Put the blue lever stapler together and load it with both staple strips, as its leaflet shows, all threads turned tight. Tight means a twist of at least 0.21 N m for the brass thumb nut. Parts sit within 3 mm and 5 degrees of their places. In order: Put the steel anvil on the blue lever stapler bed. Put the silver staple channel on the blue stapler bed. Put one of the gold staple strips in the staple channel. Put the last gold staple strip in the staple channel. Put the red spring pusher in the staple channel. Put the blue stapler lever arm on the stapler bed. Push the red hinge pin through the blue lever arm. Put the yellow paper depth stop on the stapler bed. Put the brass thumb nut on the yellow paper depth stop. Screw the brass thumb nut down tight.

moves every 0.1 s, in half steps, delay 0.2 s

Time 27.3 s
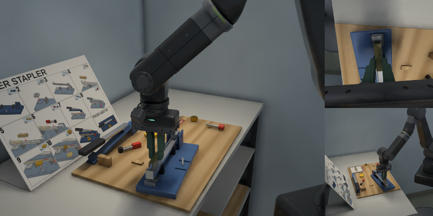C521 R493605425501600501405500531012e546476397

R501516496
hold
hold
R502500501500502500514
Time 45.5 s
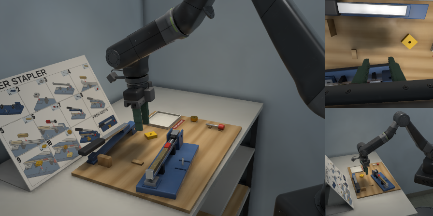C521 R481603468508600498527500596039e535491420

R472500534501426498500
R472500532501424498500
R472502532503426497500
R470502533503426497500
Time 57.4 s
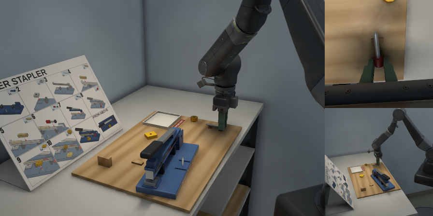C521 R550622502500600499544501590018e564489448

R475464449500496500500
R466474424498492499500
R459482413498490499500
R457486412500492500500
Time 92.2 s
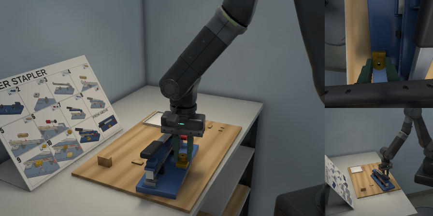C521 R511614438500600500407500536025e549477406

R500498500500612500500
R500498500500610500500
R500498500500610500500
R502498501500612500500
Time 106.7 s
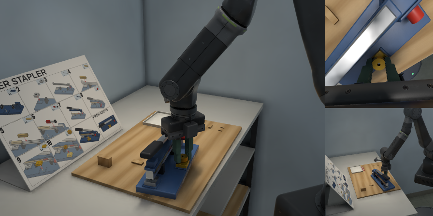C521 R511614438500600500591500541025e548477406

R502500501500608500500
R502500501500606500500
R502500501500590500500
R502500501500574500500
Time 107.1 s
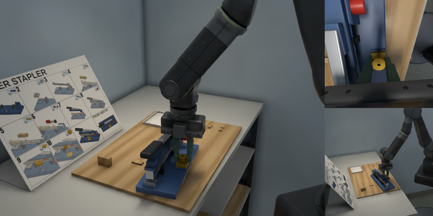C521 R511614438500600500592500461025e548477406

R502500501500560500500
R502500501500548500500
R502500501500540500500
R502500501500534500500
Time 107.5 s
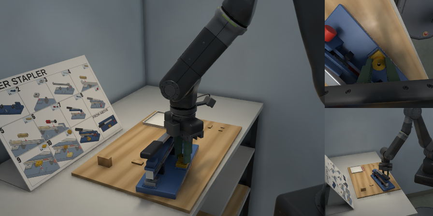C521 R511614438500600500556500417025e548477406

R502500501500528500500
R502500501500522500500
R500500500500516500500
R500500500500510500500
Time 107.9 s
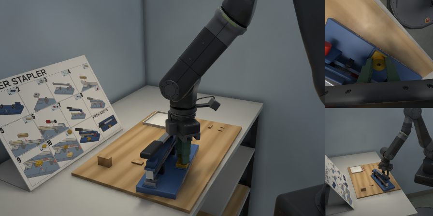C521 R511614438500600500534500406025e548477406

R500500500500508500500
hold
R502500501500506500500
hold
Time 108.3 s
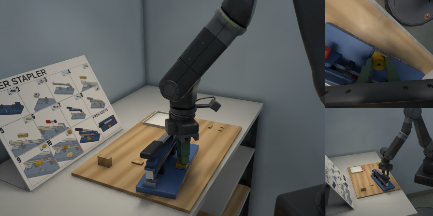C521 R511614438500600500527500404025e548477406

R502500501500506500500
hold
hold
R502500501500502500512
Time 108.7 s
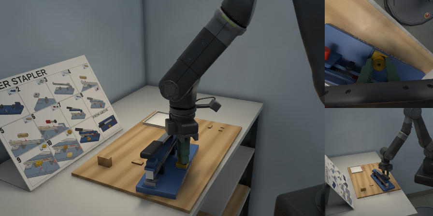C521 R511614438501600500526500403025e548477406

hold
hold
hold
R503494499
R504472500
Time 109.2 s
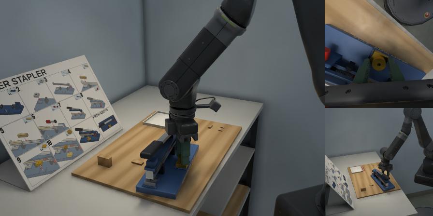C521 R511614438501600500525500403037e548477406

R510446502
R525432508499494502500
R537434510499484502500
R531452508500460500500
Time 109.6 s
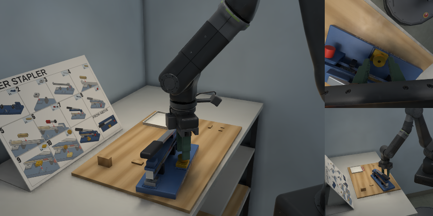C521 R512608438501600500525500403037e553474405

R519472505501438498500
R515484506500428500500
R517486505500428500500
R519484505500428500500
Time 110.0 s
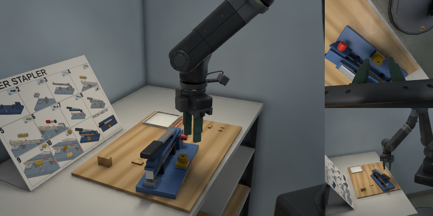C521 R518598440500600500551500414037e564469402

R519484505500428500500
R519484505500428500500
R519484505500428500500
R521484506500428500500
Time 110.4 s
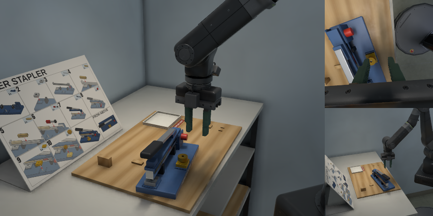C521 R521595441500600500589500454037e568467401

R521484506500428500500
R521484506500428500500
R521486506500428500500
R523486507500428500500
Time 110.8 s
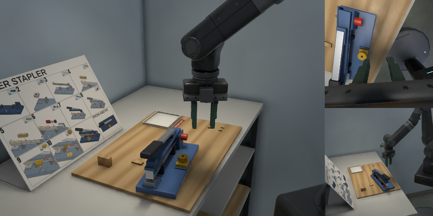C521 R525591443500600500600500507037e573466400

R524484505500428500500
R526484506500428500500
R525486508500432500500
R516492504500458500500
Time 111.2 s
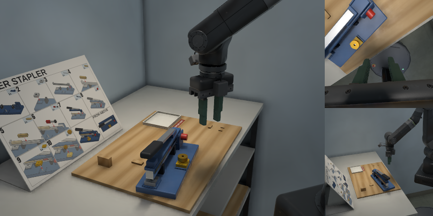C521 R530588444500600500581500559037e578464399

hold
hold
hold
R500498500500500500500
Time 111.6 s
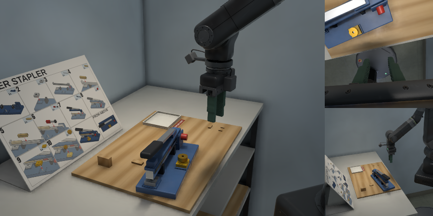C521 R533586445500600500558500581037e581463398

hold
R502500501
hold
hold
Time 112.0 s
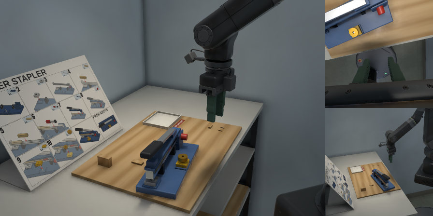C521 R533586445500600500558500581037e581463398

hold
hold
hold
hold
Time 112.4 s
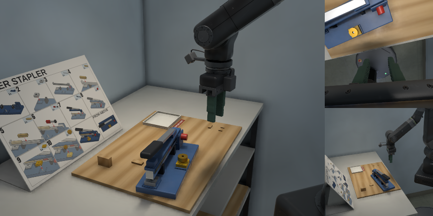C521 R533586445500600500558500581037e580463398

done
